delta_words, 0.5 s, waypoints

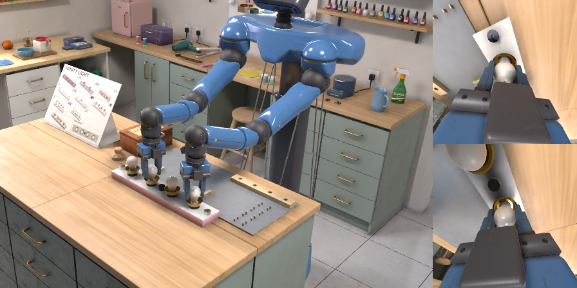R -203 916 1679, 0 100 0, -82 0 -57, 43. L -38 915 1533, 0 100 -1, -96 0 -28, 43. Base. Camera 999, 2 43 90, 100 -4 0

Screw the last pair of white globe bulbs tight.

R left 1 down 1 away 1 cw 68 close 10 L down 1 tipaway 1 cw 68 tipright 1 close 9 B500500500
